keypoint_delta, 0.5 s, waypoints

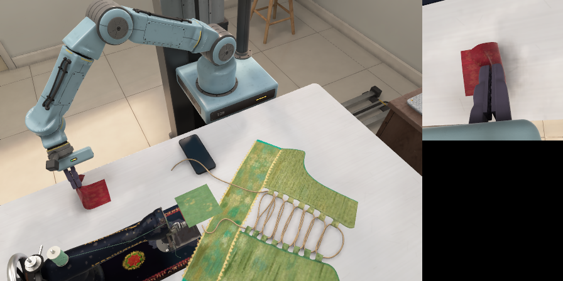R -411 779 489, 32 76 -57, -87 1 -48, 1. Camera 858, -2 77 64, 100 2 0

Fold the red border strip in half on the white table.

R542554520492497491499497497
